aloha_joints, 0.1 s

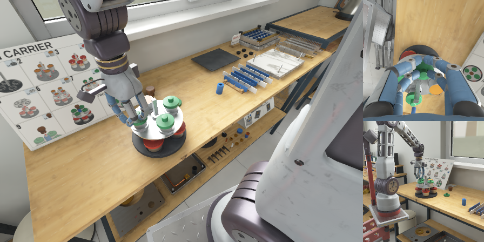R joints -27 2 126 0 52 -4, 637 167 144, 0 0 -100, 86 51 0, 1, tips 19 -10 145, 18 8 145, -18 14 146, -18 -15 146. Torso joints 352. Base. Camera 304 159 462, 62 -26 -74, -39 -92 0
[-0.464, 0.030, 2.202, -0.004, 0.908, -0.066, 0.01, 0.019, -0.010, 0.145, 0.018, 0.008, 0.145, -0.018, 0.014, 0.146, -0.018, -0.015, 0.146, 0.352, 0.000, 0.000, 0.000]

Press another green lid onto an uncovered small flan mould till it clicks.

[-0.463, 0.043, 2.216, -0.004, 0.882, -0.066, 0.00, 0.019, -0.007, 0.144, 0.018, 0.003, 0.143, -0.018, 0.005, 0.143, -0.018, -0.006, 0.143, 0.352, 0.000, 0.000, 0.000]
